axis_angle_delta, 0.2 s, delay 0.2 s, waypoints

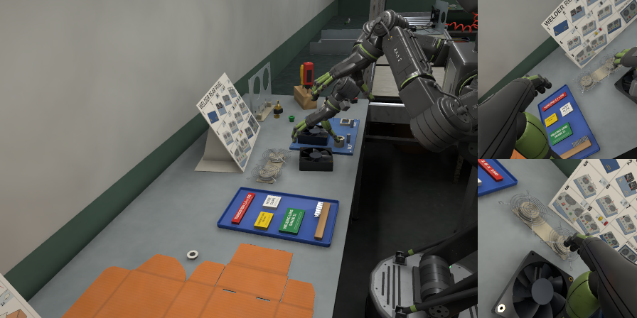R 502 74 92, -1 1 -100, 98 19 -1, 96, tips 15 -31 112, 21 123 113, 4 124 114, -13 125 110, -29 120 89. L 398 270 329, -1 0 -100, -100 0 1, 96, tips 15 28 113, 21 -122 114, 4 -122 115, -13 -123 111, -28 -118 91. Base. Camera 301 1297 690, 34 -82 -47, -93 -35 -7

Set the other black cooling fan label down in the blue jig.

right position: -0.1 0.0 -1.3; thumb: 0.0 0.0 0.0; index: 0.0 0.0 0.0; middle: 0.0 0.0 0.0; ring: 0.0 0.0 0.0; little: 0.0 0.0 0.0
left position: 0.0 0.0 0.0; thumb: 0.0 0.0 0.0; index: 0.0 -0.1 0.0; middle: 0.0 -0.1 0.0; ring: 0.0 0.0 0.0; little: 0.0 -0.1 -0.1
base: 0.0 0.0 0.0
